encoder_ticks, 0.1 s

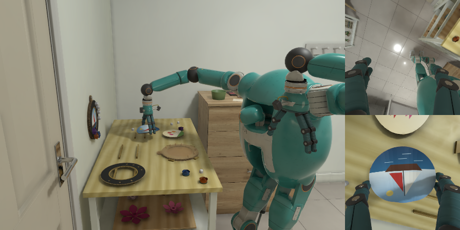R joints 41 93 -47 76 99 -74 -96, 399 -614 74, 1 -1 -100, 1 100 -1, 126, tips 0 -76 145, 12 76 146, -12 76 146. L joints 98 103 -60 128 -61 99 -38, 307 321 314, -1 0 -100, 0 -100 0, 126, tips 0 75 145, 12 -74 147, -12 -74 147. Torso joints 473. Base. Camera 975 855 619, -43 -86 -28, -89 45 0
2519,3104,1519,2907,3170,1210,961,126,0,-76,145,12,76,146,-12,76,146,3163,3215,1363,3501,1355,3173,1616,126,0,75,145,12,-74,147,-12,-74,147,473,0,0,2048

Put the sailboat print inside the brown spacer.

2495,3159,1512,3083,3170,1252,1150,126,0,-75,145,12,73,147,-12,74,146,3163,3215,1363,3501,1355,3173,1616,126,0,75,145,12,-74,147,-12,-74,147,473,0,0,2048
